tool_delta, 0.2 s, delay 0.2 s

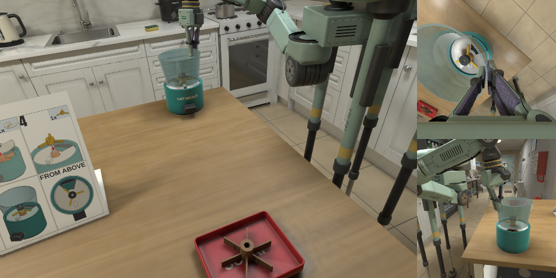R -86 282 1016, -9 99 -13, 54 16 83, 3. Base. Camera 481, -4 56 83, 100 7 0

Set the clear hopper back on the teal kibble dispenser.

R499500503500500500497 B500500500
